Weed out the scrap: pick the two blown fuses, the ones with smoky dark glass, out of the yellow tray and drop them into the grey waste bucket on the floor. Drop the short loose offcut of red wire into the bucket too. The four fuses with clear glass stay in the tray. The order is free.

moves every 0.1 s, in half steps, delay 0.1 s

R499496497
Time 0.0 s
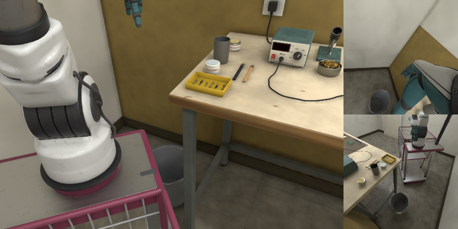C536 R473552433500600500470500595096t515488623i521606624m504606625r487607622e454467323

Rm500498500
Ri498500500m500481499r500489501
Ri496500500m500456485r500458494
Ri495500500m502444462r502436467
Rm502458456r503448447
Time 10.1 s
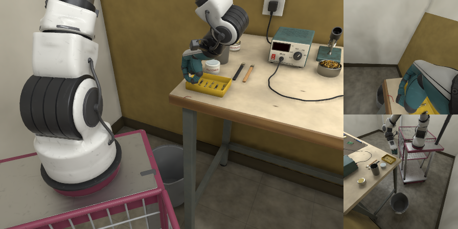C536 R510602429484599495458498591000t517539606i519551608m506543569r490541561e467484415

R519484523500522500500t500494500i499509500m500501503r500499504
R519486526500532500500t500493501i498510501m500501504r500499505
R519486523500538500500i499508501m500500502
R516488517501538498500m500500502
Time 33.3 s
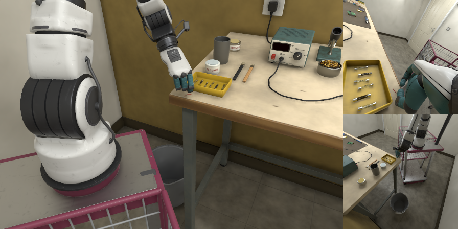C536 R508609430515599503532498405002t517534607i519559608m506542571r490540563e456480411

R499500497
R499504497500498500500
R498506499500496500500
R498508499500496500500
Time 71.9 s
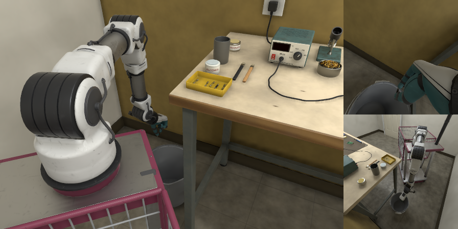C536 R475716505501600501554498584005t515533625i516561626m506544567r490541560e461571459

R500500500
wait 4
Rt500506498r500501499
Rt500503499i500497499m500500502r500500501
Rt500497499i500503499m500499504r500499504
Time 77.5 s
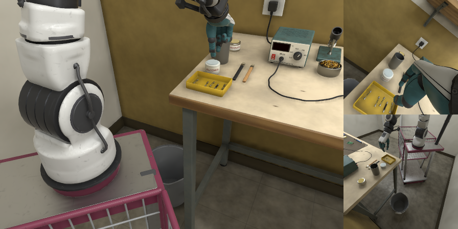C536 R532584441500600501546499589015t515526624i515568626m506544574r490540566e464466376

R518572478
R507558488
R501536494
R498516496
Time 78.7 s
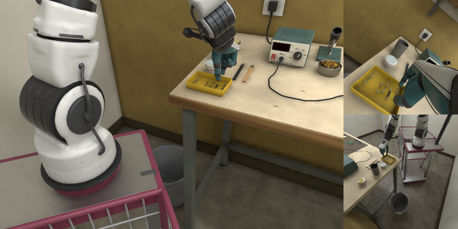C536 R535601438500600501546499589015t515526624i515568626m506544574r490540566e474472387

R489518503
R490520501
R493520500
R498520499
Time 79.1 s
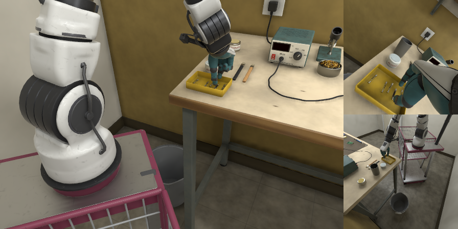C536 R533606439500600501546499589015t515526624i515568626m506544574r490540566e475474392

R499514497
R499508497
R498502499
hold
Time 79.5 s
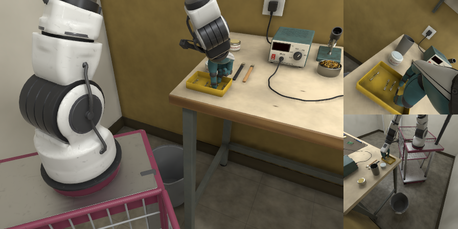C536 R533608439500600501546499589015t515526624i515568626m506544574r490540566e477475395

hold
Rt500505500i500494500
hold
Ri500494500
Rt500504500i500493500
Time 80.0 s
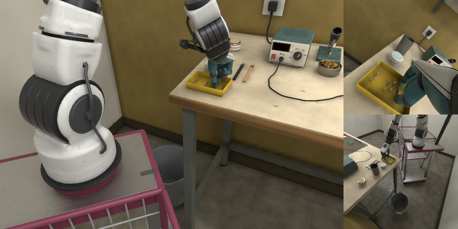C536 R533608439500600501546499589010t515529624i515564626m506544574r490540566e477475395

Rt500504500i501493500
Rt500504500i501493500
Rt500502499i501495498
Rt500505498i501492497m500500498r500500498
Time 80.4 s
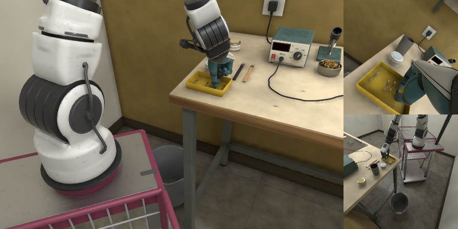C536 R533608439501600501546499589005t515532625i516559627m506544574r490540566e477475395

Rm500500497r500500497
hold
Rm500500497r500500497
hold
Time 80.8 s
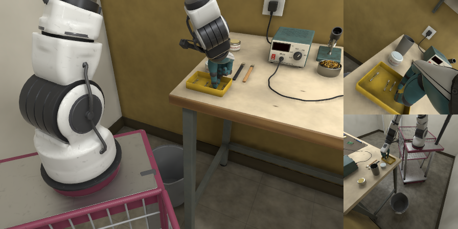C536 R533608439500600501546499589006t515530624i516558626m506544571r490540562e477475395

Rm500500497r500501498
hold
R498494496m500500497r500501498
R498490496
R499484497
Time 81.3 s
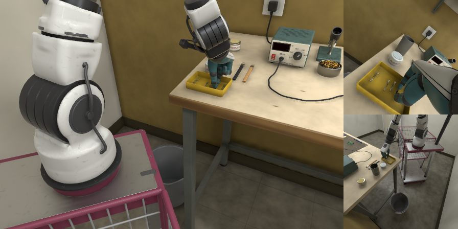C536 R533608439500600501546499589006t515530624i516558626m506544568r490541560e476475394

R501478498
R499474497
R499472497
R498472499
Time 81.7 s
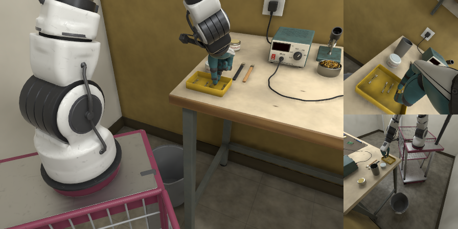C536 R533604439500600501546499589006t515530624i516558626m506544567r490541559e475473391

R498476499
R499480497
R499486497
hold
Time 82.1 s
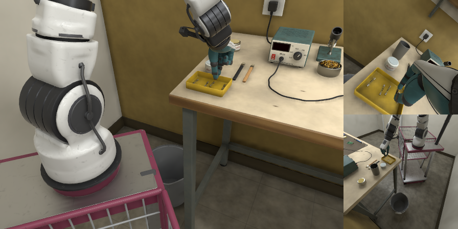C536 R533600439500600501546499589006t515530624i516558626m506544567r490541559e473471387

hold
hold
R499494497
hold
R497490498
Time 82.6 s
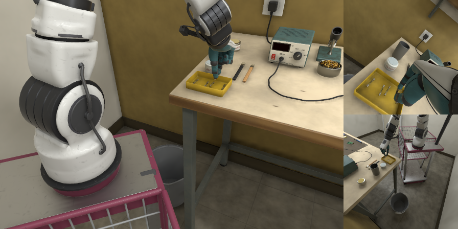C536 R533599439500600501546499589006t515530624i516558626m506544567r490541559e472471386

R497486498
R499478497
R499472497
R497464501
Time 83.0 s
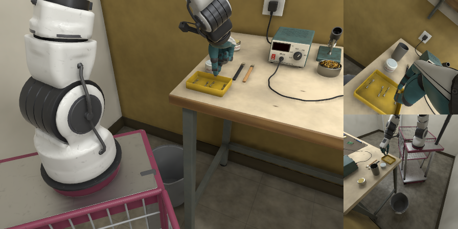C536 R533596439500600501546499589006t515530624i516558626m506544567r490541559e471470384

R493458503
R491454506
R488454511
R483456516
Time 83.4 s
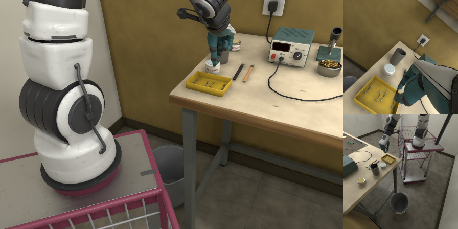C536 R531586441500600501546499589006t515530624i516558626m506544567r490541559e465467377

R477462521
R473468525
R467474531
R462482538
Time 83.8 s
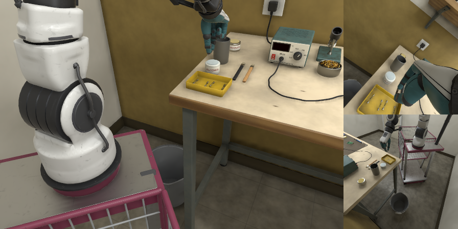C536 R527580446500600501546499589006t515530624i516558626m506544567r490541559e462466374

R456486544
R454492547
R448494553
R446496556
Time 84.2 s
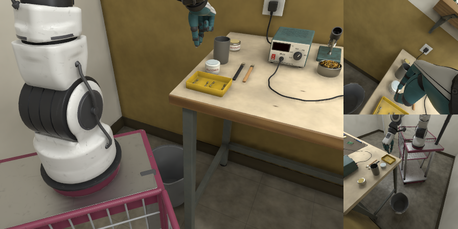C536 R518579456500600500546499589006t515530624i516558626m506544567r490541559e458465375

R444494557
R444494557503498499500
R444496557
R446498553
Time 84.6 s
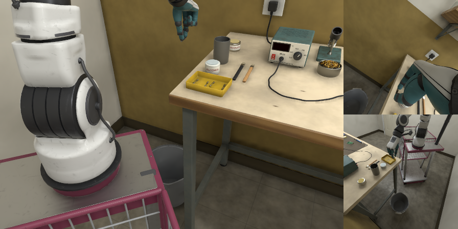C536 R504578471501600501546499589006t515530624i516558626m506544567r490541559e452467383

R445498555500500500500
R446500556
R445504555
R449510551
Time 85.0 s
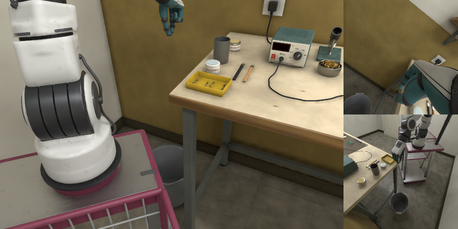C536 R494579482501600501546499589006t515530624i516558626m506544567r490541559e446469390

R453514549
R456522544
R460528538
R464534534
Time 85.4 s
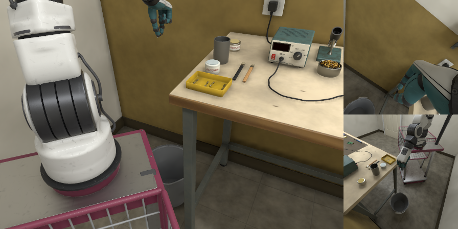C536 R485584493501600501546499589006t515530624i516558626m506544567r490541559e438473399

R470540529
R474550524
R478556520
R483562516
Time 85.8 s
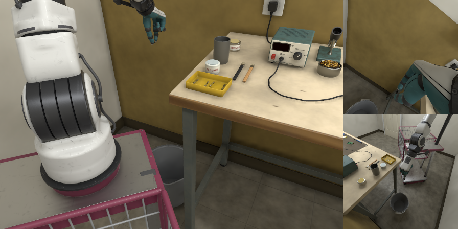C536 R478596500501600501546499589006t515530624i516558626m506544567r490541559e437480411

R486564510
R490570505
R493574503
R497574501
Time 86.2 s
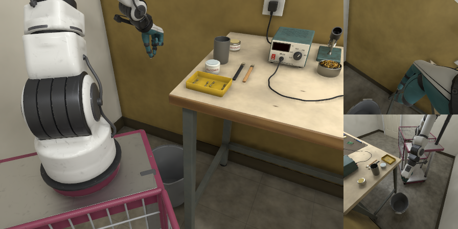C536 R476610502501600501546499589006t515530624i516558626m506544567r490541559e443484418

R498576499
R499574497
R499576497
R498576499
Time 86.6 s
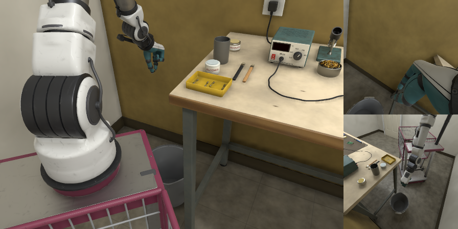C536 R476628503501600501546499589006t515530624i516558626m506544567r490541559e453492427

R498576499e540556546
R499576497
R500576496
R498576496
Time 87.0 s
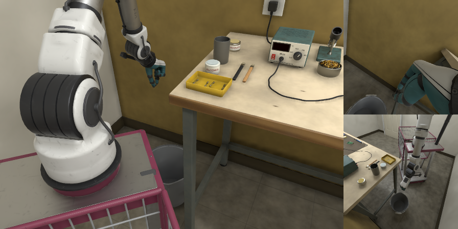C536 R476645503501600501546499589006t515530624i516558626m506544567r490541559e461504437

R498576499
R498578499
R499576497
R499576497
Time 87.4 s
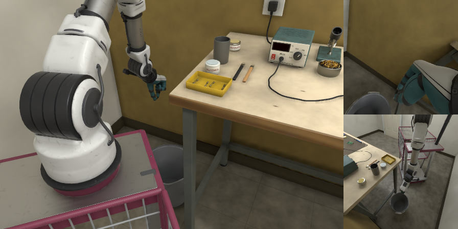C536 R476665503501600501546499589006t515530624i516558626m506544567r490541559e467522447

R498576499e520574529
R499576497e519576526
R501574498e514576523
R498574499e511576521
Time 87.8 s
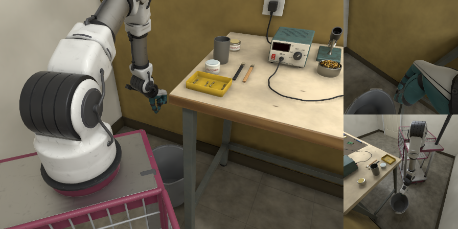C536 R476680503501600501546499589006t515530624i516558626m506544567r490541559e469534452

R498574499e510576518
R499574497
R499570497
R499566497
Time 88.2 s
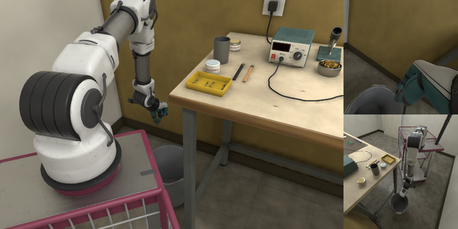C536 R476699503501600501546499589006t515530624i516558626m506544567r490541559e471555456

R498558499
R499552497
R501544498
R500534500
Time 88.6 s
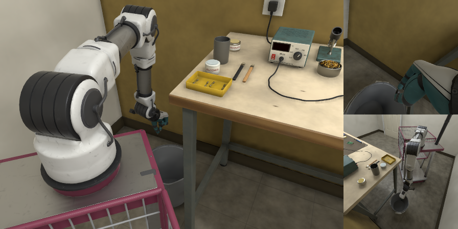C536 R476712502501600501546499589006t515530624i516558626m506544567r490541559e471567457

R498524499
R499518497
R500510500
R498504499
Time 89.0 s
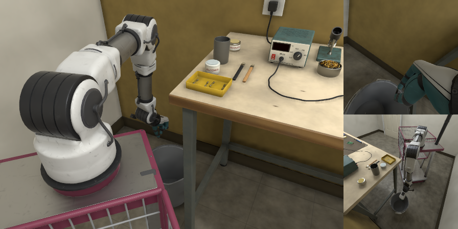C536 R476716503501600501546499589006t515530624i516558626m506544567r490541559e471571457

hold
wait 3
Ri501494498
Rt501504499i501498499m500500501r500500501
Rt501499500i500505500m500500502r500499504
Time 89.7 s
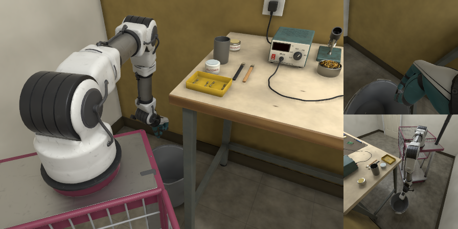C536 R476717503501600501546499589006t515530624i516558626m506544567r490541559e471572457

Rt500495500i499510500m500499507r500499506
Rt500494500i499510500r500499505
Rm500499504r500500503
Rt500498500i500502500m500500501
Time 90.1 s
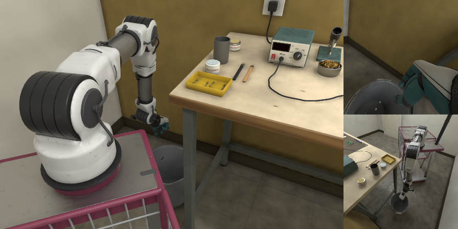C536 R476717503501600501546499589015t515525624i515568626m506543574r490540565e471572457

hold
hold
hold
hold
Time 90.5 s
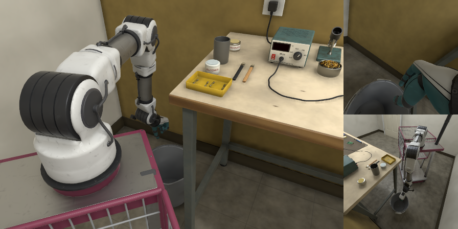C536 R476717503501600501546499589016t515525624i515568626m507543574r490540566e471572457

hold
R499488494t500489500i499511500
R496474491t500481500i499520500
R492454486e506458499
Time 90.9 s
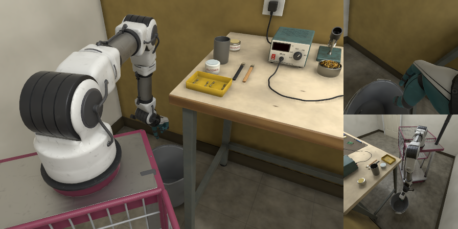C536 R476716502501600501546499589024t515520625i515574626m507543574r490540566e471571457

R489438479e505442496
R489428477e500432496
R489432477e497434493
R492448483
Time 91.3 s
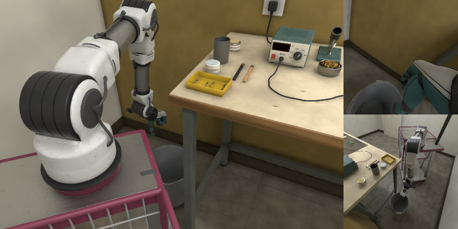C536 R473701497501600501546498589045t515506624i514588626m507543574r490540566e472556456

R494466487
R497484493
R499492497
hold
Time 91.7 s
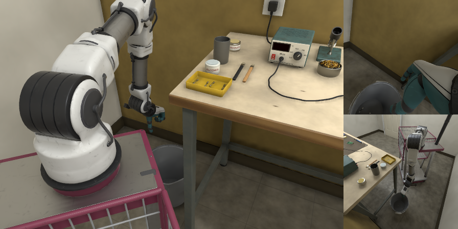C536 R473697496501600501546499589045t515506624i514588626m507543574r490540566e471552456

hold
hold
hold
hold
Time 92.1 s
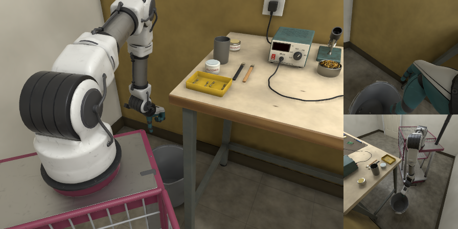C536 R473697496501600501546499589045t515506624i514588626m507543574r490540566e471552456

hold
hold
hold
hold
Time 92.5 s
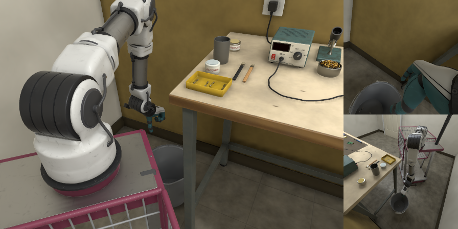C536 R473697496501600501546499589045t515506624i514588626m507543574r490540566e471552456

done
